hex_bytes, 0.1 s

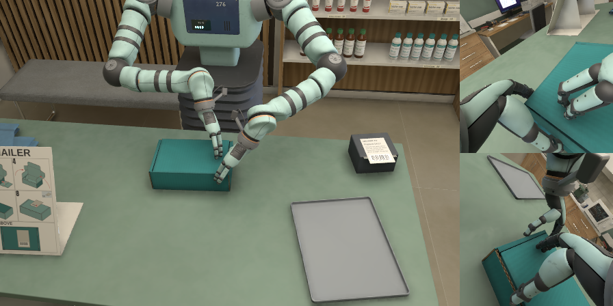R -82 878 1025, -1 100 1, 28 2 -96, 81, tips 13 -8 104, 18 88 104, 3 93 104. L -49 898 938, -28 89 35, 51 -17 84, 81, tips 14 9 103, 18 -86 105, 4 -90 105. Base. Camera 967, -3 67 75, 100 4 0

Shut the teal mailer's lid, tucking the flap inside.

8117D880E8388078070008047F07F8800800800800800800800800800800800800260800800800800800800800800800800800800
